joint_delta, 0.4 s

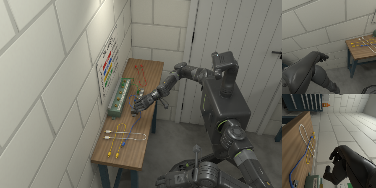R joints 29 60 -42 134 6 -35 6, 476 -165 104, 86 -5 -51, 28 87 40, 11, tips 17 29 106, 17 66 107, 6 43 74, -10 41 66, -22 39 59. L joints 99 99 -65 115 107 -77 26, 346 401 257, 0 -34 -94, -100 0 0, 96, tips 15 12 123, 21 -106 124, 4 -106 125, -13 -107 122, -28 -104 102. Torso joints 283. Base. Camera 522 955 1296, -6 -73 -69, -100 8 0

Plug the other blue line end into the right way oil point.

R531196515461415152617499t499500500i500500500m499501500r500500500l500500500 L500500500500500501500500 B500500500
